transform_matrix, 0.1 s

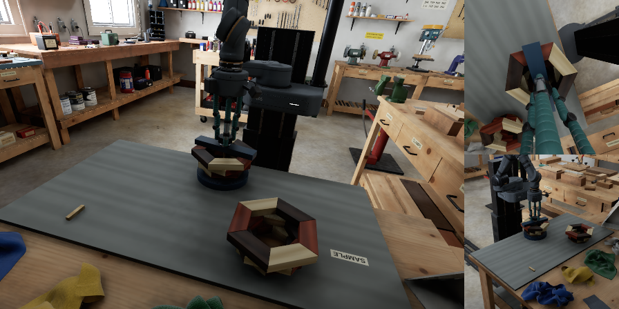R 409 -62 154, 0 0 -100, -92 -38 0, 41. Base. Camera 1058 161 459, -85 -26 -47, -33 94 8
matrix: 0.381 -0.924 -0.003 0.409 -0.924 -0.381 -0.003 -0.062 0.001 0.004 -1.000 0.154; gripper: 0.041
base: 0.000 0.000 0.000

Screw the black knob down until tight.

matrix: -0.063 -0.998 0.003 0.409 -0.998 0.063 0.004 -0.062 -0.004 -0.003 -1.000 0.154; gripper: 0.033
